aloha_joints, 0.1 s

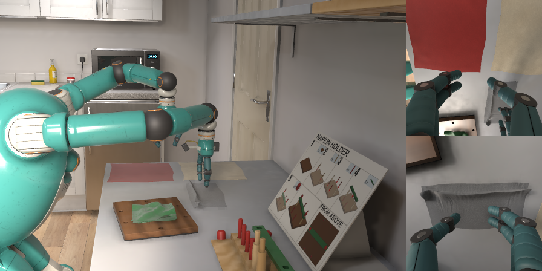R joints 121 32 -81 62 96 -88 -33, 606 -6 58, 0 0 -100, 2 100 0, 50, tips 0 -34 145, 12 33 147, -12 33 147. L joints 132 75 -89 108 -72 87 59, 492 195 144, 0 1 -100, 100 -3 0, 46, tips 0 32 145, 12 -31 147, -12 -31 147. Torso joints 357. Base. Camera 310 -1509 559, 18 96 -22, 98 -18 3
[2.299, 1.301, -1.557, 1.887, -1.250, 1.512, 1.021, 0.36, 0.000, 0.032, 0.145, 0.012, -0.031, 0.147, -0.012, -0.031, 0.147, 2.108, 0.558, -1.409, 1.083, 1.680, -1.533, -0.575, 0.39, 0.000, -0.034, 0.145, 0.012, 0.033, 0.147, -0.012, 0.033, 0.147, 0.357, 0.000, 0.000, 0.000]

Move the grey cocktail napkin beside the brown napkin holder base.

[2.298, 1.306, -1.557, 1.892, -1.250, 1.511, 1.021, 0.36, 0.000, 0.032, 0.146, 0.012, -0.031, 0.147, -0.012, -0.031, 0.147, 2.092, 0.538, -1.415, 1.064, 1.659, -1.513, -0.553, 0.40, 0.000, -0.034, 0.146, 0.012, 0.033, 0.147, -0.012, 0.033, 0.147, 0.357, 0.000, 0.000, 0.000]
